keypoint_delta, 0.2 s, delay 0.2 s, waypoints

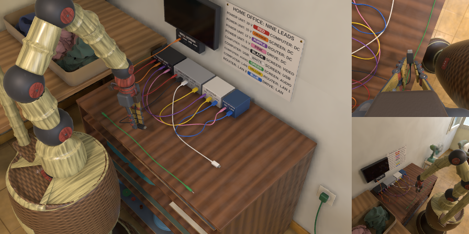R -193 1250 1208, 10 99 -5, -45 0 -89, 20. Base. Camera 2063, -2 71 70, 100 2 0

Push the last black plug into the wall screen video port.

R440471572486501503512501514 B500501500
